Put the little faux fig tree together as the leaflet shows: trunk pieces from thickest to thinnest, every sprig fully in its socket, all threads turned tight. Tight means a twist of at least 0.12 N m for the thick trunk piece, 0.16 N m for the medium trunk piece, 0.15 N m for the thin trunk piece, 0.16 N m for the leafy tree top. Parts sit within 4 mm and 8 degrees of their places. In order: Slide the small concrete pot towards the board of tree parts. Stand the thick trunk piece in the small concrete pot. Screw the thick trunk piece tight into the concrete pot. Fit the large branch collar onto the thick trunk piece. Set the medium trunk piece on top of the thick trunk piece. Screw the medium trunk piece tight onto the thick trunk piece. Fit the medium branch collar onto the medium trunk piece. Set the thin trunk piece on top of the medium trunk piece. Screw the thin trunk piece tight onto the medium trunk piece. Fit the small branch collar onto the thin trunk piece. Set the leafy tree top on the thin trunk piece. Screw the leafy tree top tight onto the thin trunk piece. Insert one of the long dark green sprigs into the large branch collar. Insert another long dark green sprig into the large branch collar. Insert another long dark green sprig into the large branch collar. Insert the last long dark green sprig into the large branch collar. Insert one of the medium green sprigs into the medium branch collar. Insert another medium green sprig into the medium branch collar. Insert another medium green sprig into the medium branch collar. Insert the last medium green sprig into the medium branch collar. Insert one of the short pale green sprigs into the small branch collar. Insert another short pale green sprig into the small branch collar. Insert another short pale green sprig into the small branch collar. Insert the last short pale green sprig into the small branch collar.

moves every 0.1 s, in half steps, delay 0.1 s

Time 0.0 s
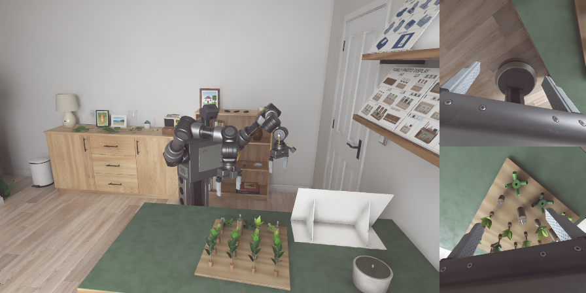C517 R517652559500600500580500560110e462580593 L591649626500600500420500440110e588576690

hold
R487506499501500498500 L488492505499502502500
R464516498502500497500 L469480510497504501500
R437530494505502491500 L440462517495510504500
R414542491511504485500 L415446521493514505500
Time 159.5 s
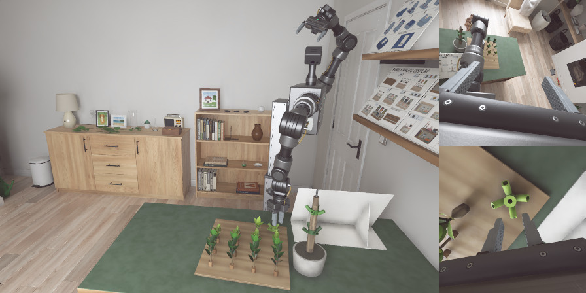C517 R578691551500600500583500555033e581561533 L619465641440559446421465550110e701465708

R503546497
R504554499
R501544497
R500528500
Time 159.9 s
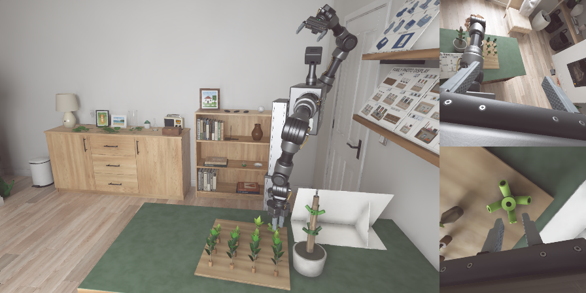C517 R579698551500600500583500555033e584568533 L619465640440559446421465550110e701465708

R500512500
hold
hold
R500500500499500498467
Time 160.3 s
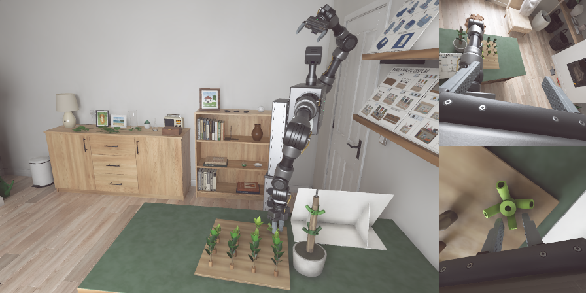C517 R579702551500600500583500555033e586572533 L619465640440559446421465550110e701465708

R500500500
hold
hold
hold
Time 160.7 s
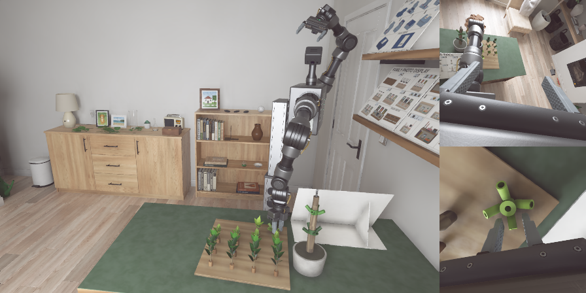C517 R579702551501600500583500555033e586572533 L619465640440559446421465550110e701465708

hold
hold
hold
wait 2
R500478500
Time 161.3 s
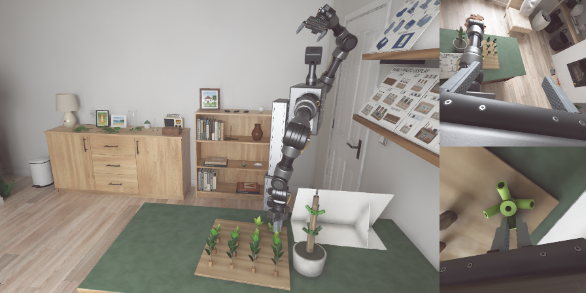C517 R579702551501600500583500555012e586572533 L619465640440559446421465550110e701465708

R500454500
R497428497500496500500
R495412491502490499500
R491394476507480497500
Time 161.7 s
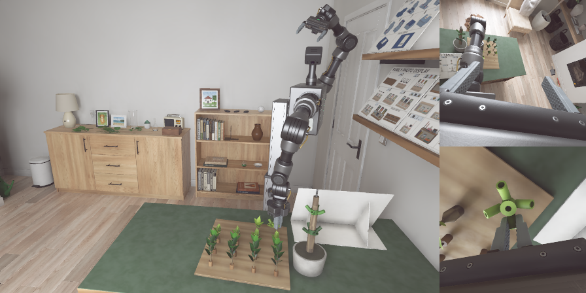C517 R579694550500600500583500556012e583564533 L619465640440559446421465550110e701465708

R488388462511472494500e462378523
R489386448512464493500
R494388443512458493500
R504392437515456494500
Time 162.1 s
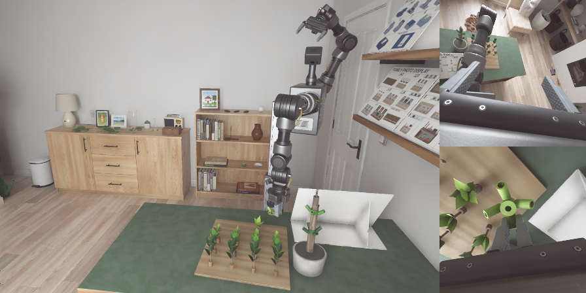C517 R576672543503600506571494570012e575539537 L619465641440559446421465550110e701465708

R512394436514454497500
R524396433512456498500
R536398435510456498500
R546400436506460500500
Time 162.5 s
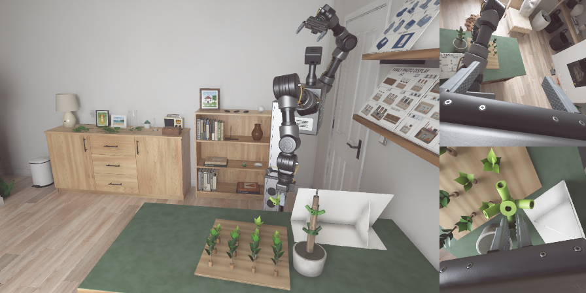C517 R579650530503599515545485588012e575521542 L619465640440559446421465550110e701465708

R553402437502462499500
R559406440498464501500
R562406438496466500500
R564410438491470499500e550448507
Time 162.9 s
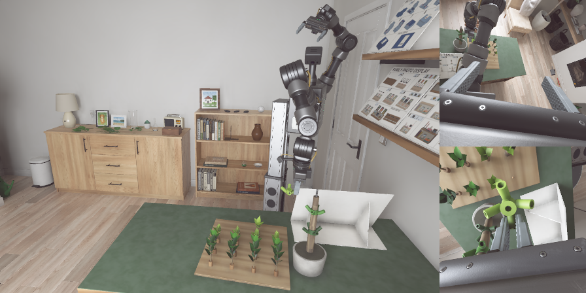C517 R589629518498598517519483597012e582509544 L619465640440559446421465550110e701465708

R565412433488470496500
R560424431483472494500
R553438429480474492500
R535476444485478493500
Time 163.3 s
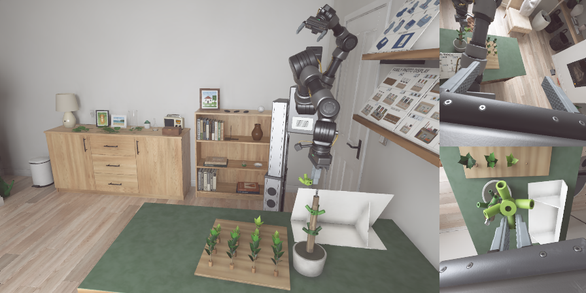C517 R602612504497600508498492600012e591499546 L619465640440559446421465550110e701465708

R518510461490484495500
R506520481495492498500
R501510491
hold
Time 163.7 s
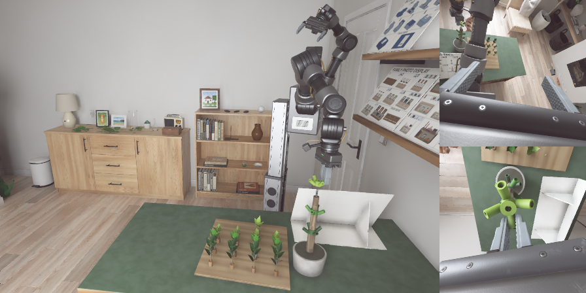C517 R607610495500600500486500599012e592500545 L619465640440559446421465550110e702465708

hold
hold
hold
R499504503499500498500
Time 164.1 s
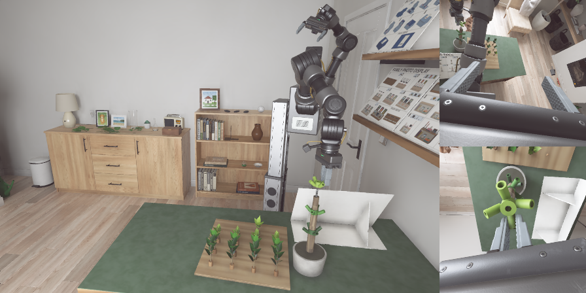C517 R607610495500600500486500599012e592500545 L619465641440559446421465550110e702465708

R498508501
R500512500
R500512500499500498500
R501512502
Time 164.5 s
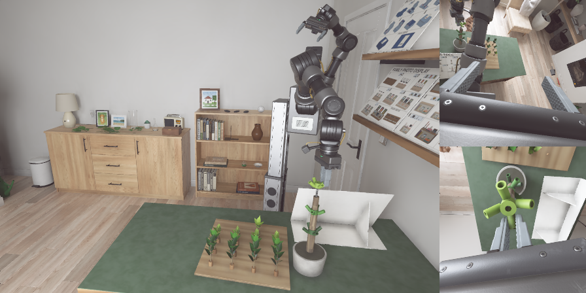C517 R607612495501600500486500599012e591501544 L619465640440559446421465550110e702465708

R501510502
R503512501
R502512499
R500508500
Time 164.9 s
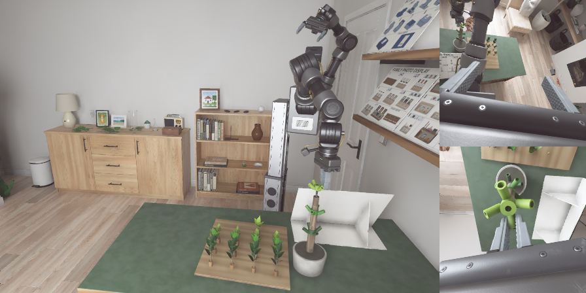C517 R607614495502600499486501599012e591503544 L619465641440559446421465550110e702465708

hold
hold
hold
R501510502
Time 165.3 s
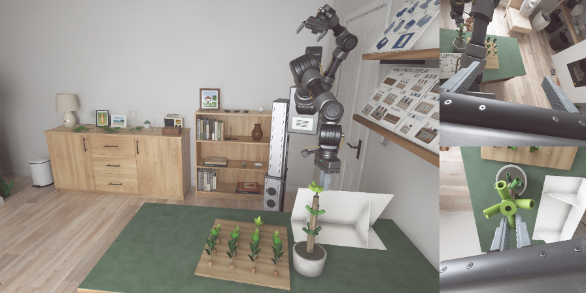C517 R607616495502600500486501599012e591503543 L619465640440559446421465550110e702465708

R500522500
R500526500
R500522500
R500514500
